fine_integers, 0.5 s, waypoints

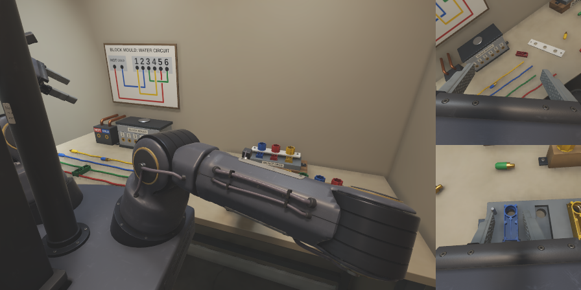R 328 -342 58, 73 -7 -68, -10 -100 -1, 46. L 311 238 369, 74 -37 -56, -63 -69 -37, 110. Base. Camera -327 -375 491, 91 17 -38, 19 -98 2
32798,-34164,5823,28480,-1413,12371,4586,31127,23797,36851,24828,-12445,14658,11000,0,0,0

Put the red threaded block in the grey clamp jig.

41548,-28460,8137,29675,4358,12867,9207,31124,23819,36840,24828,-12439,14653,11000,-2,-6,2
